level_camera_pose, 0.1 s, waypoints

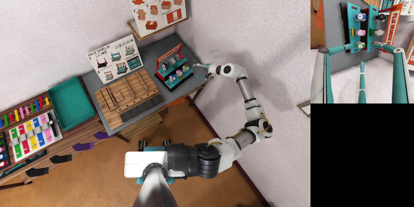R 319 926 640, -44 72 53, -3 -60 80, 74, tips 0 -44 200, 38 22 199, -38 22 200. Base. Camera 1155, -1 93 36, 100 1 0
R580731410456572553497440580074t500500500i500500500m500500500 B500500500

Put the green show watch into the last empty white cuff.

done
